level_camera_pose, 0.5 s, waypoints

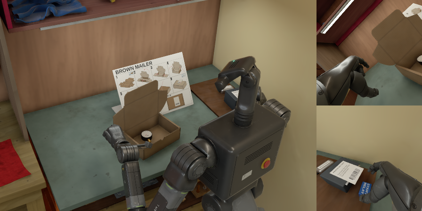R 515 1137 1573, -22 87 45, 90 0 44, 75, tips 15 2 125, 24 91 125, 7 92 126, -10 40 66, -22 39 60. L -165 1091 1227, -31 78 54, 30 62 -73, 49, tips 15 -3 125, 15 -91 125, 7 -44 74, -10 -40 65, -21 -39 59. Base. Camera 2097, 2 59 80, 100 -3 0
R629784643478587545590500544075t500500500i500500500m500500500r500500500l500500500 L459773557469578554530562427049t500500500i500500500m500500500r500500500l500500500 B500500500

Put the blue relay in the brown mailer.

R628802643476587544587500548075 Li500499500m500500499
